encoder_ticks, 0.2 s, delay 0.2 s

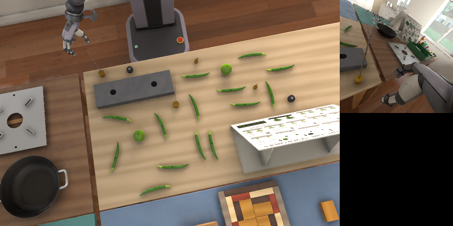R joints 141 88 39 129 -128 -80 106, 451 -316 120, 24 16 -96, 56 -83 0, 58, tips 13 4 105, 20 75 105, 5 75 105, -8 33 55. Torso joints 709. Base. Camera 1098 -17 1109, -31 1 -95, 15 99 -3
3650,3046,2495,3519,593,1137,3252,58,13,4,105,20,75,105,5,75,105,-8,33,55,709,0,0,2048

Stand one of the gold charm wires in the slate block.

3556,2947,2434,3491,518,1233,3409,58,13,4,105,20,75,105,5,75,105,-8,33,55,709,0,0,2048
